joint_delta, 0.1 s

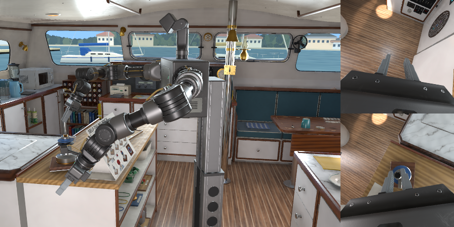R joints 85 32 -84 89 -66 -21 -61, 675 -185 273, 49 20 -85, 37 -93 0, 20. L joints 87 72 -113 97 -25 -12 -81, 592 499 191, 63 -11 -77, -17 -99 0, 37. Torso joints 929. Camera 404 1560 707, -18 -96 -23, -98 18 1

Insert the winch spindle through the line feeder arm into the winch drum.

R493501498500507496496489
